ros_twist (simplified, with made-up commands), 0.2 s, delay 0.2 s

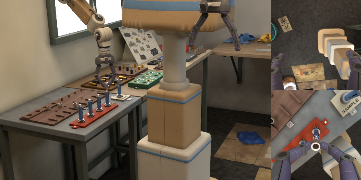R -18 -383 120, 0 0 -100, -76 65 0, 15, tips 0 -16 146, 0 15 146. L 294 285 415, 0 0 -100, 0 -100 0, 126, tips 0 75 146, 0 -74 147. Base. Camera 1383 713 641, -79 -53 -30, -54 84 -3

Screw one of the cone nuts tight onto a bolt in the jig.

right_twist: {linear: {x: -0.006, y: 0.001, z: -0.021}, angular: {x: 0.00, y: 0.00, z: 0.00}}
right_gripper: {position: 0.001}
right_thumb: {thumb_x: 0.000, thumb_y: 0.000, thumb_z: 0.000}
right_index: {index_x: 0.000, index_y: 0.000, index_z: 0.000}
left_twist: {linear: {x: 0.000, y: 0.000, z: 0.000}, angular: {x: 0.00, y: 0.00, z: 0.00}}
left_gripper: {position: 0.126}
left_thumb: {thumb_x: 0.000, thumb_y: 0.000, thumb_z: 0.000}
left_index: {index_x: 0.000, index_y: 0.000, index_z: 0.000}
cmd_vel: {linear: {x: 0.000, y: 0.000}, angular: {z: 0.00}}
